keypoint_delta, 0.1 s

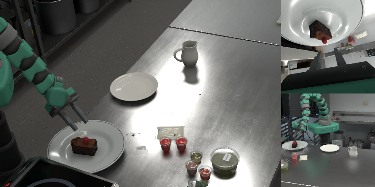R -307 1024 1232, 59 62 -52, 66 0 75, 38. Camera 1140, -6 60 80, 100 9 0

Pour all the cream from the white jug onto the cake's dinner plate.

R519495529489498475531499544
